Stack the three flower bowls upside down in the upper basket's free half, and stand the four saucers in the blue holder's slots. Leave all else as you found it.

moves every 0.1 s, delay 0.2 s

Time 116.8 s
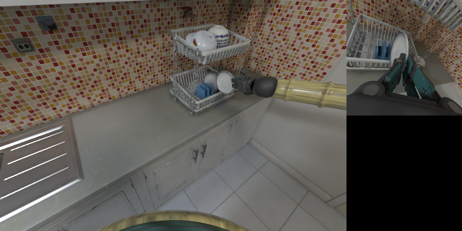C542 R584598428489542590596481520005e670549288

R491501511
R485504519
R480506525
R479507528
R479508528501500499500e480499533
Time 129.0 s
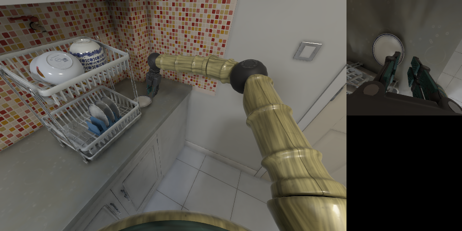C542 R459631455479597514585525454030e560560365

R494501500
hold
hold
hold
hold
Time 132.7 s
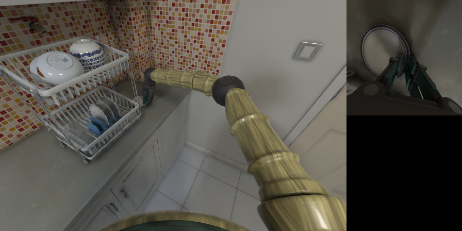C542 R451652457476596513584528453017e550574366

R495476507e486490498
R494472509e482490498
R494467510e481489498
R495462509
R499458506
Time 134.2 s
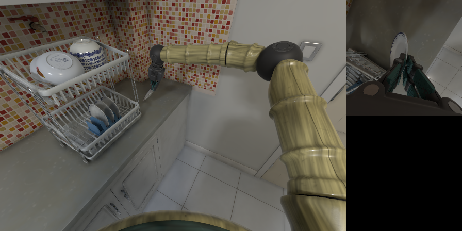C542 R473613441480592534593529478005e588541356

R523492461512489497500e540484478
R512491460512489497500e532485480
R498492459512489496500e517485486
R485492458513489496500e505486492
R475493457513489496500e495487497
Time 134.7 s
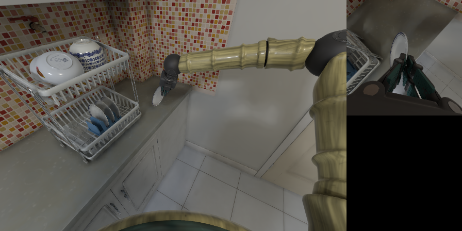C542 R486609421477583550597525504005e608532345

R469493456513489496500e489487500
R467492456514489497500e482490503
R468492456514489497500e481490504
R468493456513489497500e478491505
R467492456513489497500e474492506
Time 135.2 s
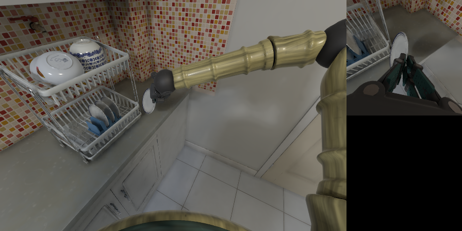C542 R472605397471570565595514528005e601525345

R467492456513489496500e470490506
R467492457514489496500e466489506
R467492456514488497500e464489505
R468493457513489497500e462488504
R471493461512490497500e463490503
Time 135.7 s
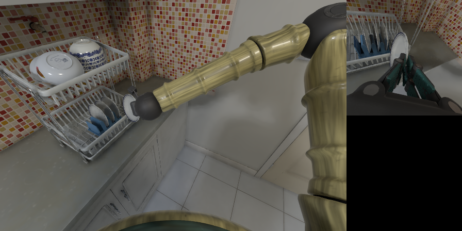C542 R455601374461555574587497548005e584520348

R475494466510491497500e467492502
R481495475508493498500
R487497482506495499500
R493498490
R497499495501499500500
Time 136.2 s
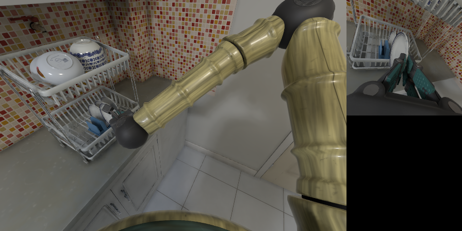C542 R442599356451543576578483560005e568515349

R499499498501499500500
hold
hold
R494501502
R487502505
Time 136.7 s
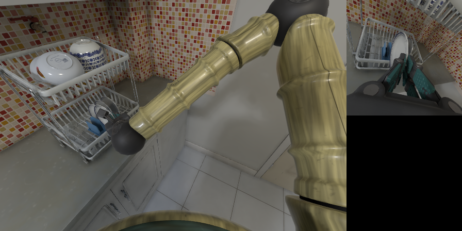C542 R440598354450542576577481561005e567514349

R478504510501500500500e481507505
R471505513501500499500e475508506
R469507515e473510506
R469509515501500500500e472509505
R472512514e475512506
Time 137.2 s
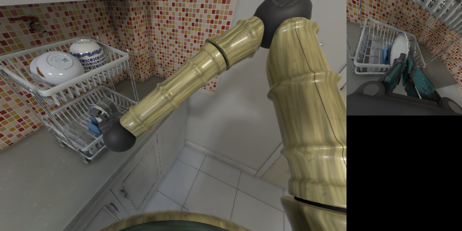C542 R430600359450542576577480561005e556517351

R475513513e478514506
R479514512e481514506
R482515510e484514506
R485515508e487514506
R487515507e488513505
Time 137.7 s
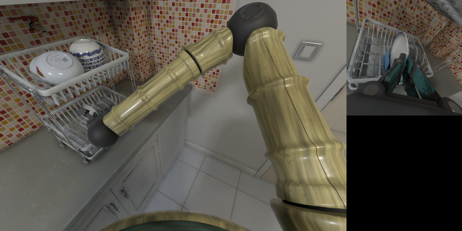C542 R416607366450541576577479561005e544524354

R489513506e489511504
R491512505e491510503
R493510504e492508502
R495508502500500500511e495507502
R497504501
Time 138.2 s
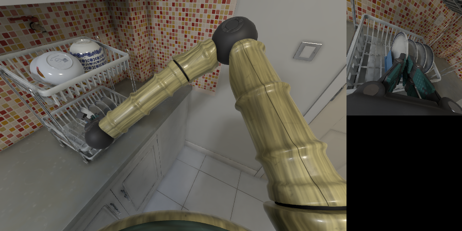C542 R410615370450541576577479561005e538530356

hold
hold
hold
hold
R503497496
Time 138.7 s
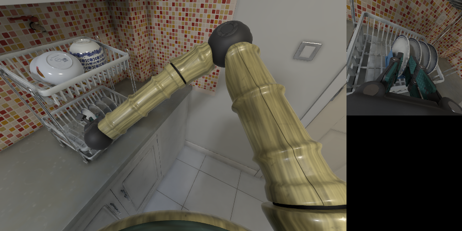C542 R409616370450541576577479561017e537531356

R507494490
R512490482
R516487476500500500504e510487496
R519483474e513486496
R522482474500500500520e515484495
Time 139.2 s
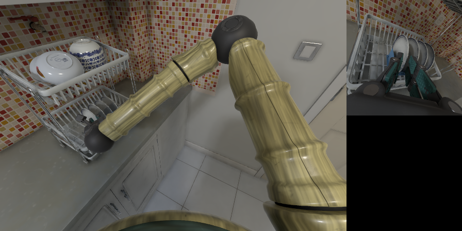C542 R414612363450541576577480561017e540527355

R527484479e520483494
R531486485500500499529e527485495
R535489494e534489496
R538492500500500500538e540492496
R540495504e543494495
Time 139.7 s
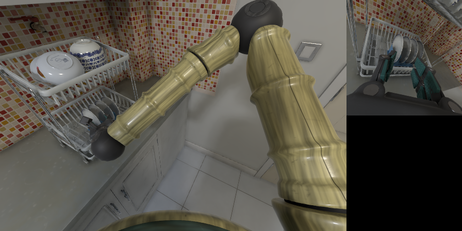C542 R429605354450541576576479561062e552519352

R539495506500500500529e543495494
R534496506e539496494
R528497504500500500513e532497494
R520498503e524498495
R514498502e516499496
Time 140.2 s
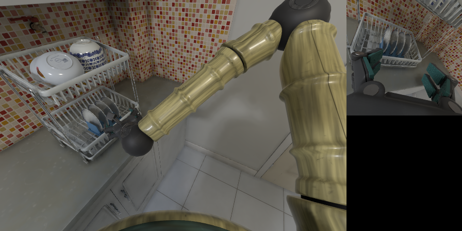C542 R448602356450541576576479561110e574517349

R508499502e509499497
R504499501e505499498
R501500500e501500499
hold
hold
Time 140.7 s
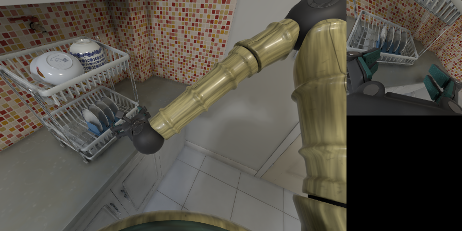C542 R452601357450541576576479561110e579516348

hold
hold
hold
hold
hold
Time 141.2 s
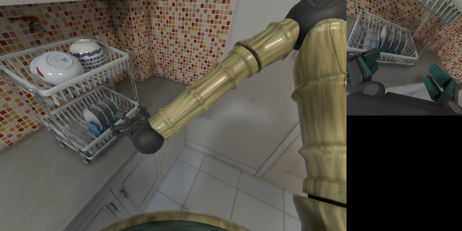C542 R452602357450541576576479561110e579516348

hold
hold
hold
hold
hold
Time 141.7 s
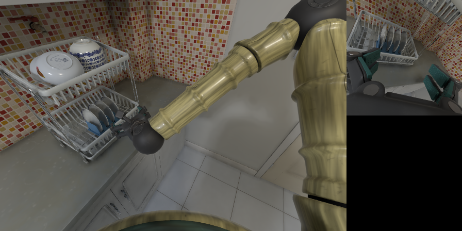C542 R452602357450541576576479561110e579516348

done
